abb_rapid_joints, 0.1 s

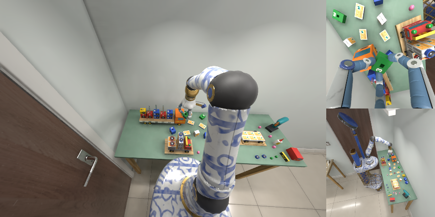R joints -6 22 -3 107 1 52 -127, 494 26 212, 0 0 -100, -64 77 0, 38, tips 0 -21 144, 28 12 146, -27 11 145. Torso joints 576. Base. Camera 18 156 798, 66 4 -75, 6 -100 0
MoveAbsJ [-6.2,21.7,-3.1,106.7,1.1,51.6,-127.0], vmax, fine, tool0;
g_MoveTo 37.7;
Set_thumb [0.0,-21.4,143.6];
Set_index [27.7,11.8,145.8];
Set_middle [-26.7,11.3,145.5];
Set_torso [576.2];
Set_base [0.0,0.0,0.0];

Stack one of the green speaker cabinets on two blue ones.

MoveAbsJ [-6.4,26.6,2.7,98.8,-1.2,54.5,-140.5], vmax, fine, tool0;
g_MoveTo 23.1;
Set_thumb [0.0,-19.8,143.2];
Set_index [9.7,8.8,139.8];
Set_middle [-8.9,7.5,138.7];
Set_base [0.0,0.1,0.0];
